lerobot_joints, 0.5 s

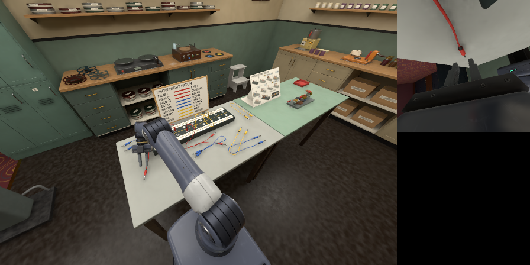R joints -9 78 39 25 102 31, 548 171 60, -64 31 -70, -44 -90 0, 26. Torso joints 584. Base. Head -31 45. Camera 11 112 762, 60 -37 -71, -52 -85 0
{"j1.pos": -9.0, "j2.pos": 77.8, "j3.pos": 38.8, "j4.pos": 24.8, "j5.pos": 101.9, "j6.pos": 31.4, "grip.pos": 23, "t1.pos": 583.6, "forward.pos": 0.0, "left.pos": 0.0, "turn_left.pos": 0.0, "pan.pos": -31.4, "tilt.pos": 45.1}

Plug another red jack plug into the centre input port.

{"j1.pos": -10.5, "j2.pos": 79.0, "j3.pos": 44.4, "j4.pos": 24.9, "j5.pos": 94.7, "j6.pos": 29.6, "grip.pos": 23, "t1.pos": 583.6, "forward.pos": 0.2, "left.pos": 0.0, "turn_left.pos": 0.0, "pan.pos": -31.4, "tilt.pos": 45.1}
